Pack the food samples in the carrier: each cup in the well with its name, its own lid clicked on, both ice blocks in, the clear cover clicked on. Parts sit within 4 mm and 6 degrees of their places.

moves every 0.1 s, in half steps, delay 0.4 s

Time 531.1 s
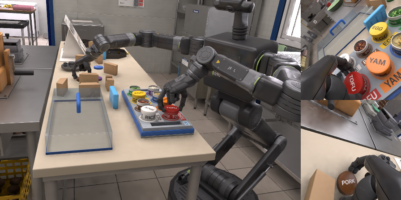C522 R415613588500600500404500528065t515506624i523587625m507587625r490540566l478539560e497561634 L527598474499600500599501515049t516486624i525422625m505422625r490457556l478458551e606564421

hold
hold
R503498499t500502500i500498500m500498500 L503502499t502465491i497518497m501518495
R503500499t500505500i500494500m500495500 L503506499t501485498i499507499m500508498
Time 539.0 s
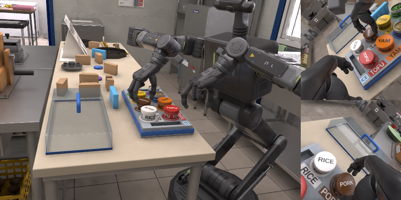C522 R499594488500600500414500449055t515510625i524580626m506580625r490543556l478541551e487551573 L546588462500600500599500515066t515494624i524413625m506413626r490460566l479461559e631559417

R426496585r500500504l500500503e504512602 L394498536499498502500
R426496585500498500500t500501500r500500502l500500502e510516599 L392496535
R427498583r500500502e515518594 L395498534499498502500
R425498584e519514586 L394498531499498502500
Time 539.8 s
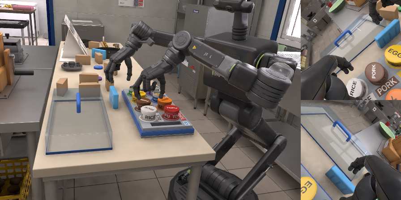C522 R471588519500600500415500447065t515506625i524587626m506587625r490541564l478539558e487551609 L503588475501600500599499517066t515494624i524413625m506413626r490460566l479461559e589558429

R426498583r500500501 L401496528
R426498583 L409496526498498504500e441478588
R428496582 L427496522e455468578
R428496582499498502500 L447494514e467472564
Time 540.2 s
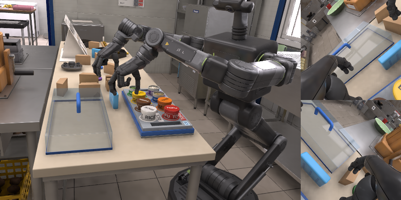C522 R455588537501600500416500447065t515506625i524587626m506587625r490540565l479539559e492554625 L480588482502600500598498518066t515494624i524413625m506413626r490460566l479461559e572556443

R427496583 L472494505e482486538
R428496582
R430496578502500501500
R436496572 L504498497
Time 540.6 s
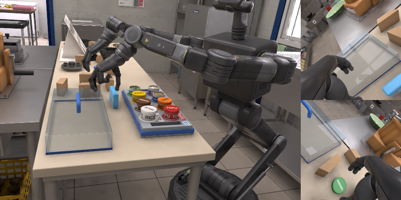C522 R439588554501600500416500446065t515506625i524587626m506587625r490540566l479539559e497556634 L462588488501600500598499519066t515494624i524413625m506413626r490460566l479461559e560552460

R449496556
R464498542
R483498523
hold
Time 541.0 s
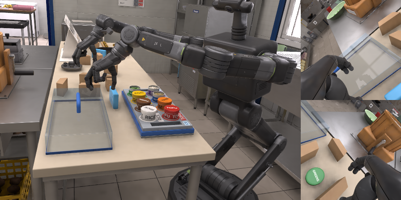C522 R423588571501600500416501445065t515506625i524586626m506587625r490540566l479539559e499557637 L460588488500600500598500519066t515494624i524413625m506413626r490460566l479461559e558550465

hold
hold
hold
hold
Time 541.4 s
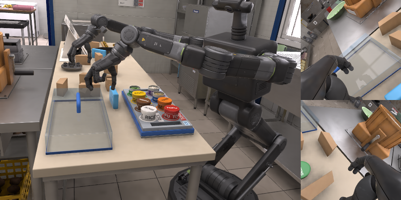C522 R416588579501600500416500445065t515506625i524586626m506587625r490540566l479539559e498557636 L460588488500600500598500519066t515494624i524413625m506413626r490460566l479461559e558550464

R505496496 L505496498
hold
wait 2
B500500499
B501498492
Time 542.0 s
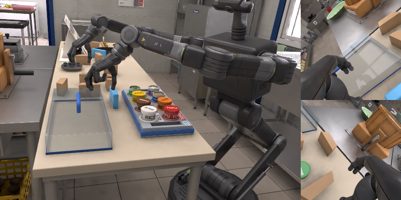C522 R417588578500600500416500446065t515506625i524586626m506587625r490540566l479539559e499557636 L460588488500600500598500519066t515494624i524413625m506413626r490460566l479461559e558550464

B503493477
B505488460
B506484448
B507482439
B507481437
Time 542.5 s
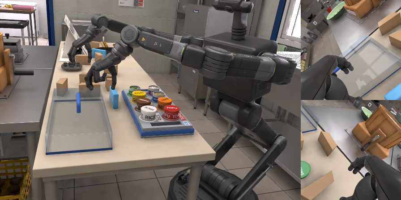C522 R417587580500600500416500446065t515506625i524586626m506587625r490540566l479539559e499557637 L459588489500600500598500518066t515494624i524413625m506413626r490460566l479461559e557550465

B507482438
B506484445
L505498496 B505488458
B503493475
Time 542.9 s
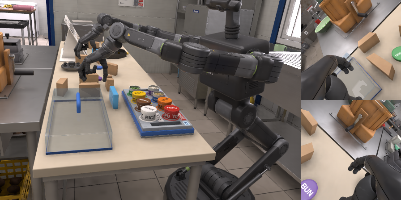C522 R417588613501600500409500460065t515506625i524586626m506587625r490540566l479539559e507557657 L445588517500600500600500503066t515494624i524413625m506413626r490460566l479461559e538550478

hold
hold
hold
hold
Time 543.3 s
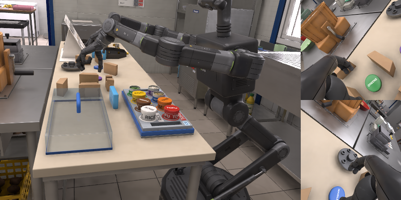C522 R423588649500600500403500475065t515506625i524586626m506587625r490540566l479539559e519557677 L436588549500600499599500486066t515494624i524413625m506413626r490460566l479461559e521550495

hold
R501516507 L499516506
R500536509 L498538508
R501560507 L499560506
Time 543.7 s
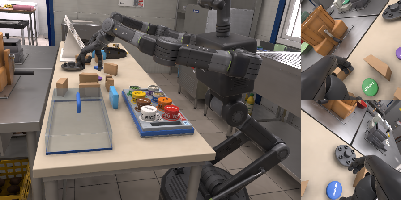C522 R425587651500600500403500477065t515506625i524586626m506587625r490540566l479539559e521557678 L435588551500600500599500485066t515494624i524413625m506413626r490460566l479461559e520550496

R501574503 L501572503
R503576499 L503576499
R503570499 L504570497
R503554499 L504554497
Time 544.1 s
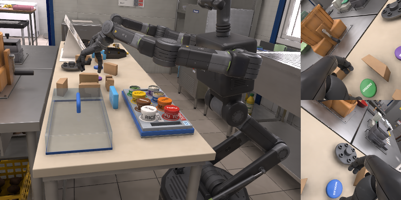C522 R424591653500600500403500477065t515506625i524586626m506587625r490540566l479539559e521558679 L435592552500600500599500485066t515494624i524413625m506413626r490460566l479461559e519552497

R504540497 L503540499e499516506
R504520497 L503518499
L503504499
hold
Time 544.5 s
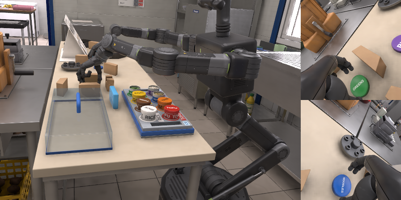C522 R424607653500600500403500477065t515506625i524586626m506587625r490540566l479539559e523562680 L434607553500600500599500485066t515494624i524413625m506413626r490460566l479461559e519561497

hold
hold
R503498499t500504500i500496500m500495500 Lt500495500i500505500m501505500
L503498499
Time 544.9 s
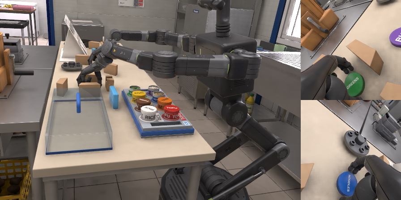C522 R424613653500600500403500477065t515506625i524586626m506587625r490540566l479539559e523563680 L434613553500600500599500485066t515494624i524413625m506413626r490460566l479461559e519563497

Rt500504500i500496500m500495500 Li500505500m500505500
Rt500504500i500495500m500495500 Lt500496500i500505500m500505500
Rt500504500i500495500m500495500 Lt500496500i500505500m500506500
Rt500504500i500495500m500495500 Lt500501500i500505500m500506500
Rt500499500i499500500m500495500 Lt500493500i499503500m500503499
Rt501507499i499496499m500497499 Lt501476496i499509498m500509497r500499498l500500498
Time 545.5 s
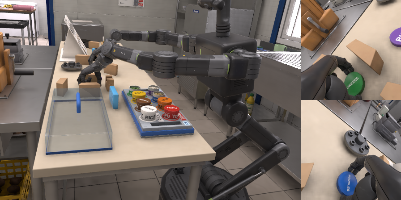C522 R424613653500600500403500477058t515510625i524583626m506583625r490540566l479539559e523563680 L434613553500600500599500485057t515489624i524418625m506417626r490460566l479461559e519563497

Rt502524496i499489498m500491497r500500497l500500498 Lt503460490i498515497m499515495r500500497
Rt503538491i499482497m500485496 Lt504459488i498518496m499518494l501500497
Rt503540489i498480496m500482495r500500497l501500497 Lt504459488i498522496m500522494r500500497
R503494499t503541488i498478495m499480494r500500497 L504494497r500500497l501500498
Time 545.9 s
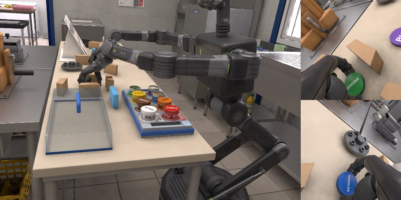C522 R424613653500600500403500477053t515511625i524580626m506579625r490540566l479539559e523563680 L434613553500600500599500485053t515490625i524422626m506422626r490460566l479461559e519563497

R501472498i498477495r500500497l501501498 L504474497t503460488r500500497l500500498
R501444498r500500497l500500498 L503446499r500500497l500500498
R503414495m500480494r500500497l500500498 L504418497
R508398489e491472495 L508406493t504459487r500499497l500499498
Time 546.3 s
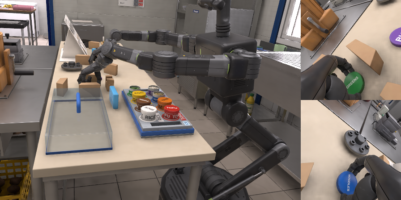C522 R424613653500600500403500477049t515514624i524579625m506578625r490540563l479539557e523563680 L434613553500600500599500485049t515486624i524421625m505421625r490460563l479461557e519563497

R525406466500496500500r500501497l500501498 L519408469500496500500
R542424439500492500500 L532420445500490500500
R556454419500492500500 L545444422500486500500i497521495m499521493r499499499l500499498e520466422
R560474405500492500500r499501499l500501499 L553464411501486498500e529474409
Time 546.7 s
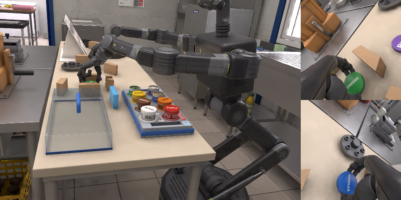C522 R424603653500600500403500477049t514514624i525578625m505577625r490540560l479540554e523562680 L434604553500600500599500485049t515486625i525422625m506422626r491460559l479461554e519559497

R563490405500492500500 L556482405501486498500
R563496405498492499500 L556490405501484498500r500499499
R565500406499492497500t505541488r500501499l500501499 L557494403500484500500
R566498404501490498500 L555492403500486500500
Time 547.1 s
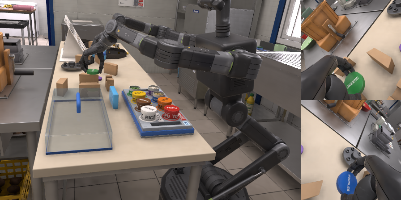C522 R431588642500600500404500473049t514514624i525578625m506577625r490541557l479541552e524558681 L440587543499600500600500491049t515486624i525422626m506421626r490459557l479459552e521550485

R564498403500490500500 L555492403499486497500e551496423
R564498403498492499500 L558492402499486497500e556494426
R564496403498492499500 L557492403501486498500e561496429
R564496403500492500500 L557492403501484498500
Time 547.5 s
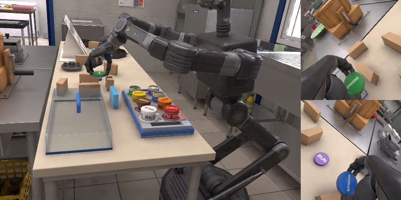C522 R444587622500600500405500468049t514514624i525578625m506577625r490542557l478542551e524557681 L451585524499600500600501502049t515486624i525422625m506422625r490458556l478459551e530549465

R564498403500492500500 L556492405498484499500
R565498406500490500500e453490456 L554490404498486499500
R565498406501490498500e450482450 L551490410501488498500
R563496405500492500500 L549492418501488498500
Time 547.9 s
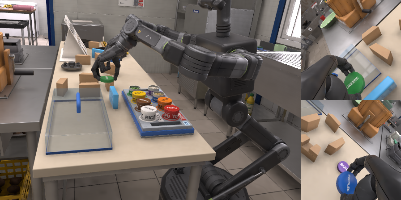C522 R457587602500600500408500462049t515514624i525578625m506577625r490542556l478542551e520557678 L463583503500600500599500512049t515486624i525422625m506422625r490458556l478459551e542548449

R563498405498492499500 L540494435500490500500
R566498404498492499500 L528494452500492500500
R566498404500492500500 L515496476
R563498405500490500500e450478404 L507498492
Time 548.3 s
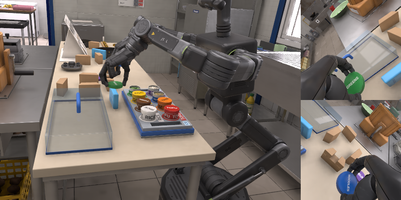C522 R470587582500600500410500456049t515513624i525578625m506577625r490542556l478542551e510554669 L474582484500600500597500522049t515486624i525422625m506422625r490458556l478459551e556549437

R563498405498490499500e457476399 L502498501498500499500
R563498409498492499500
R565498406500492500500
R564498407500492500500
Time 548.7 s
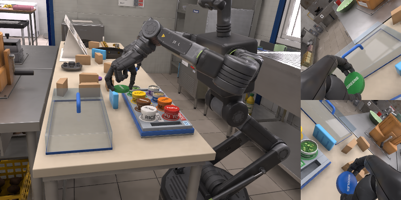C522 R483587562500600500413500451049t515513624i525578625m506577625r490542556l478542551e498552653 L480581473500600501596500528049t515486624i525422625m506422625r490458556l478459551e565551432

R565498406500492500500
R564498407498492499500e498480385
R559500412498492499500e506484392
R556500419500492500500
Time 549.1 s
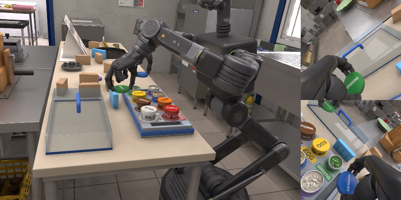C522 R496587542500600500416500446049t515513624i525578625m506577625r490542556l478542551e490547630 L480581473501600500596500528049t515486624i525422625m506422625r490458556l478459551e564551432

R541506441500494500500
R528510461497496501500
R516508484
hold
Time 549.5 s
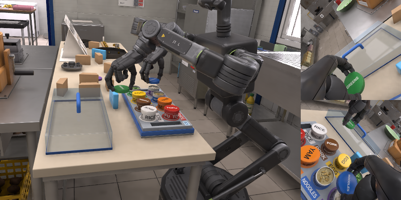C522 R509587522501600500419500441049t515513624i525578625m506577625r490542556l478542551e489544606 L480581473500600500596500528049t515486624i525422625m506422625r490458556l478459551e564550432

hold
hold
hold
hold
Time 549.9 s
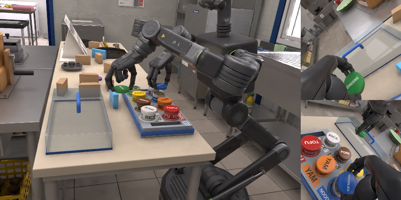C522 R516589512500600500421500438049t515513624i525578625m506577625r490542556l478542551e491544594 L480581473501600500596500528049t515486624i525422625m506422625r490458556l478459551e564550432

hold
R499498506 L500498504
hold
hold
hold
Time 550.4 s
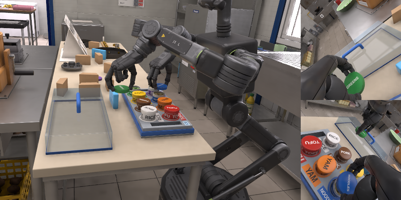C522 R516589512500600499421500438049t515513624i525578625m506577625r490542556l478542551e491544594 L480581473500600500596500528049t515486624i525422625m506422625r490458556l478459551e564550432

R501514503
R499530506
R499538506
R500536504
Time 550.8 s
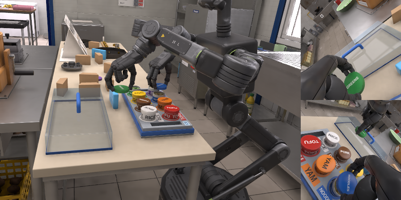C522 R516589513500600499421500438049t515513624i525578625m506577625r490542556l478542551e491544595 L479581473500600500596500528049t515486624i525422625m506422625r490458556l478459551e564550432

R501530503
R501524503
R501518503
R501522503 Li496522495m501521494r500499500
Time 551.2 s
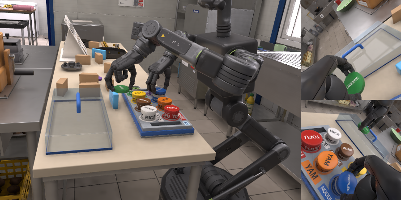C522 R515595513500600499421500438049t515513624i525578625m506577625r490542556l478542551e490547595 L479581473500600500596500528049t515486624i525422625m506422625r490458556l478459551e564550432

R501520503503500499500
R501516503
R503500504e500492500
R503484504
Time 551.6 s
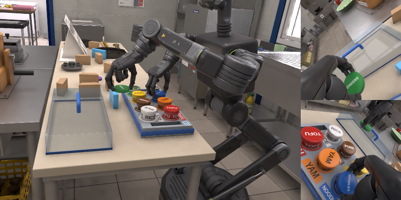C522 R515598513500600498421499438049t515513624i525578625m506577624r490542556l478542551e490550595 L480581473500600500596500528049t515486624i525422625m506422625r490458556l478459551e564550432

R503482504
hold
hold
L503496504
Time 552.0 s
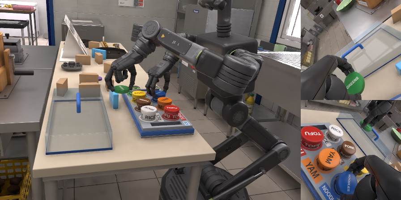C522 R515598513500600499421500438049t515513624i525578625m506577624r490542556l478542551e490550595 L479582473501600500596499528049t515486624i523422625m507422626r490457556l478459551e564551432

hold
R501500503t501522497i498489499m500490498
R501504503t500501500i500500501m500499500
R501506503t500499500i500501500m500501500
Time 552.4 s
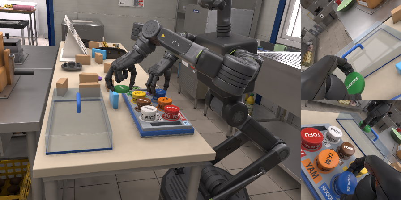C522 R515596513500600500421500438049t515513624i525578625m506577625r490542556l478542551e490548595 L480581473500600500596500528049t515486624i523422625m507422626r490457556l478459551e564550432

Rt500499500i500501500m500501500
R499488506t500499500i500502500m500502500
R494464511t500498500i500502500m500502500
R478452524t500493500i500508500m500508500r500500503l501498502
R456452547t500495500i499507500r500499504l500499502
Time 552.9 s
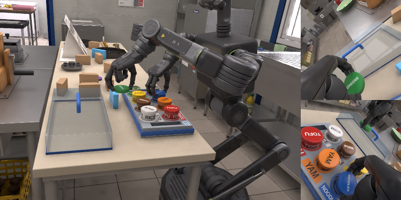C522 R515598513500600500421500438053t515511625i525580626m506579625r490542556l478542551e490549595 L479581473500600500596500528049t515486624i523422625m507422626r490457556l478459551e564550432

R438466564t500497500i499504500r500497504l500499504
R429480575t500501500r500499505l500499503e496502605
R426492578500502500500l501498505e501508607
R426496578r500500504e507514604
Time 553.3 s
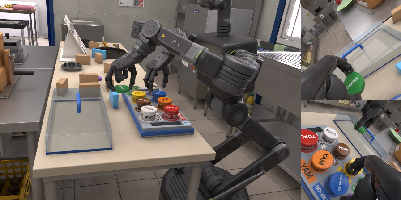C522 R512591517500600500421500438063t515506625i525585626m506584625r490542558l478541552e490546598 L480581473500600500596500528049t515486624i523422625m507422626r490457556l478459551e564550432

R426500578r500500502l501499503e514520601 L504498514
R426498578r500500502 L509500539
R425498580l500500501 L514504567
R425498580500502500500r500500501 L518510589e463490521
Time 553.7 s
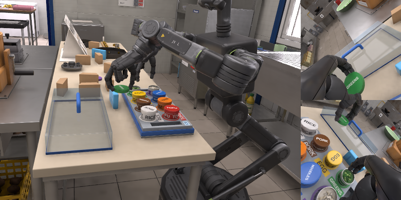C522 R497587532500600499421500439066t515506625i524587626m506587625r490541563l478539557e489546619 L479581473500600500596500528049t515486624i523422625m507422626r490457556l478459551e564550432

R424498577 L518510601e451486532
R425498575 L520508606e446486537
R424498577 L521510607
R426498578 L521510607
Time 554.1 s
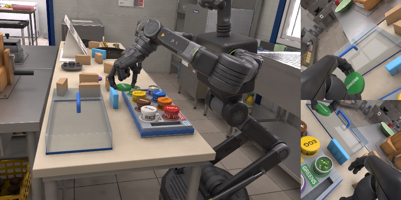C522 R481588548500600500421500439066t515506625i524587626m506587625r490541565l479539559e493551640 L481582483500600500596500528049t515486624i523422625m507422626r490457556l478459551e561550434

R427498576500502500500 L521512605
R427498576e526504539 L519512599502502501500
R427498576 L516512579
R425496575501502503500 L513516555
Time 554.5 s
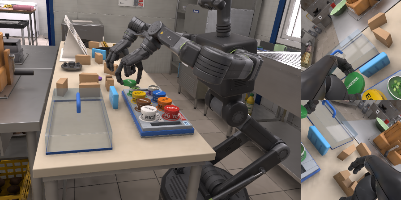C522 R465588564501600499420500439066t515506625i524587626m506587625r490540566l478539559e499554654 L485585505500600500596500528049t515486624i523422625m507422626r490457556l478459551e550547442

R428498570 L508514532
R435498565 L505506512
R443496558
R456496547
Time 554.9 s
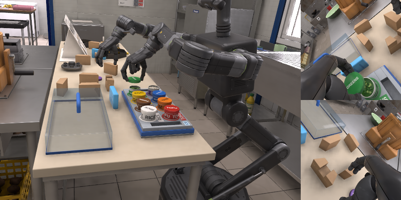C522 R448588580501600499420500440066t515506625i524587626m506587625r490540566l478539559e504555662 L488588524500600500596500527049t515486624i523422625m507422626r490457556l478459551e538546454

R474498527 Li498521495
R490498510
hold
R504496497500502500500
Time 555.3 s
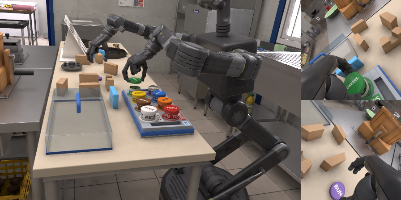C522 R435588594501600499420500440066t515506625i524587626m506587625r490540566l478539559e506557664 L489589527500600500596500527049t515486624i523422625m507422626r490457556l478459551e535547457

hold
hold
hold
hold
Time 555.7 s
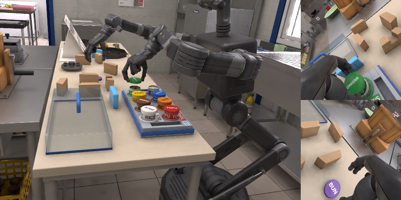C522 R432588596500600500420500441066t515506625i524587626m506587625r490540566l478539559e506558664 L489589527500600500596500527049t515486624i524422625m507422626r490457556l478459551e536547457

R504496497 L504498497
R505496496 L503498495
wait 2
L503498499
hold
R501500498 L503500499
